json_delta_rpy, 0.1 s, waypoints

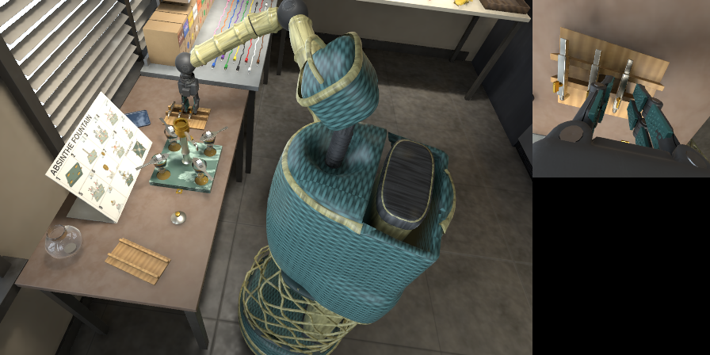R 774 -426 828, 0 0 -100, -96 -28 0, 34. Base. Camera 34 593 1869, 19 -59 -78, -92 -39 7

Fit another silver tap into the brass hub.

{"arm": {"position": {"x": -0.5, "y": -1.7, "z": -11.0}, "rotation": {"roll": -0.1, "pitch": -0.1, "yaw": 0.5}}, "base": {"forward": 0.0, "left": 0.0, "turn_left": -0.1}}
